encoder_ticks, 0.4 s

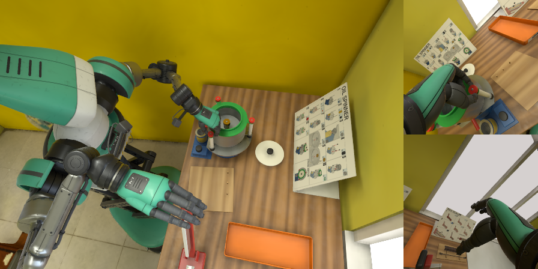R joints 133 63 -80 123 -113 93 -116, 452 -219 571, 49 -9 -87, 85 -15 50, 96, tips 15 -12 123, 21 106 124, 4 106 125, -13 107 122, -28 104 102. L joints 36 47 -29 135 40 -96 44, 425 158 229, 0 0 -100, -99 13 0, 9, tips 15 -30 124, 15 -65 125, 6 -43 73, -10 -41 65, -21 -39 59. Torso joints 288. Base. Camera 574 -343 1129, -18 47 -86, 97 22 -8
3566,2766,1141,3451,761,3102,726,96,15,-12,123,21,106,124,4,106,125,-13,107,122,-28,104,102,2458,2587,1717,3587,2506,953,2553,9,15,-30,124,15,-65,125,6,-43,73,-10,-41,65,-21,-39,59,288,0,0,2048

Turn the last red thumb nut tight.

3565,2768,1142,3451,761,3101,725,96,15,-12,123,21,106,124,4,106,125,-13,107,122,-28,104,102,2459,2586,1715,3587,2505,952,2554,0,20,-70,105,23,-27,105,6,-43,69,-10,-41,61,-20,-39,55,288,0,0,2048
